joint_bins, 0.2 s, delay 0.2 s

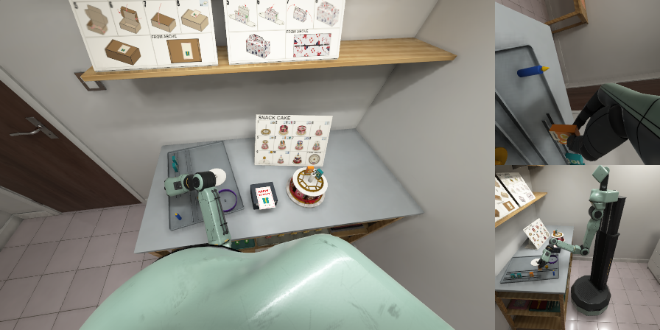R joints 24 6 112 41 -79 -96, 624 -92 901, 61 -21 -76, 41 91 8, 2, tips 19 40 148, 21 70 150, 8 52 82, -13 49 73. Torso joints 638. Base. Head -43 52. Camera 85 -51 1611, 45 -42 -79, -68 -73 0

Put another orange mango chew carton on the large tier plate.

148 119 146 134 117 128 0 128 128 128 128 128 128 128 128 127 128 129 126 128 128 128 128 128 128
